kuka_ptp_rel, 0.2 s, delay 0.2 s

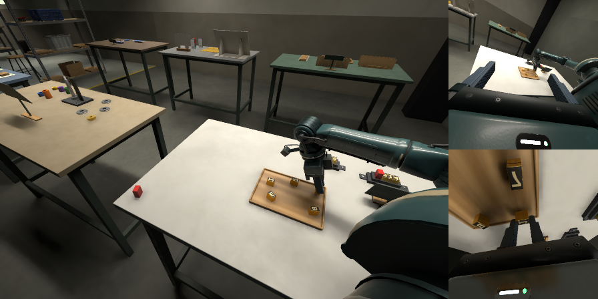R joints 39 74 -50 99 -111 107 -19, 339 -489 39, -33 -26 -91, 64 -77 -1, 25. L joints -2 59 19 130 -51 52 -32, 369 190 319, 34 -94 -7, -91 -35 21, 110. Torso joints 413. Base. Head -25 38. Camera 108 -37 504, 71 -34 -62, -43 -90 0

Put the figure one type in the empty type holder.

R: PTP_REL {A1 -0.70, A2 3.66, A3 1.86, A4 3.39, A5 -0.60, A6 -3.67, A7 11.39}
R: GRIP(18.8)
L: PTP_REL {A1 0.04, A2 0.02, A3 -0.05, A4 -0.02, A5 -0.01, A6 -0.01, A7 0.00}
